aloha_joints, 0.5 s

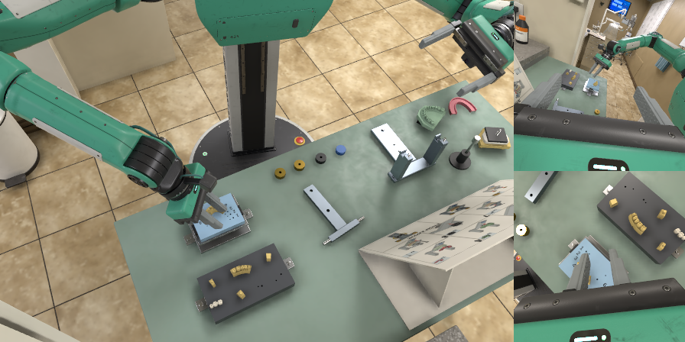R joints 101 54 -117 113 -81 40 -18, 561 -175 106, 18 50 -85, 94 -35 -1, 29. L joints -7 56 27 128 -48 59 -36, 430 293 332, 33 -94 -7, -92 -34 20, 110. Torso joints 665. Base. Camera 954 -160 899, -52 9 -85, 17 99 0
[-0.127, 0.986, 0.474, 2.233, -0.834, 1.031, -0.625, 1.00, 1.768, 0.942, -2.043, 1.973, -1.407, 0.703, -0.310, 0.27, 0.665, 0.000, 0.000, 0.000]

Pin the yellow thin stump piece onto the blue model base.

[-0.128, 0.985, 0.476, 2.234, -0.834, 1.032, -0.626, 1.00, 1.636, 0.838, -1.879, 1.621, -1.064, 0.965, -1.006, 0.27, 0.665, 0.000, 0.000, 0.000]
